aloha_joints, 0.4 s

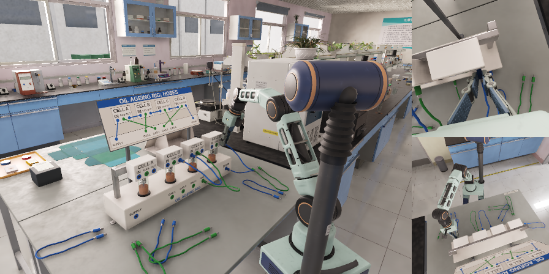R joints -4 30 -16 70 19 64 -34, 673 -26 223, 31 12 -94, 34 -94 0, 12. Torso joints 272. Base. Camera -441 663 727, 83 -43 -34, -45 -89 2
[-0.067, 0.529, -0.274, 1.221, 0.332, 1.126, -0.600, 0.09, 0.272, 0.000, 0.000, 0.000]

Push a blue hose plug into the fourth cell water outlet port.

[-0.067, 0.531, -0.274, 1.217, 0.331, 1.129, -0.599, 0.17, 0.272, 0.000, 0.000, -0.001]
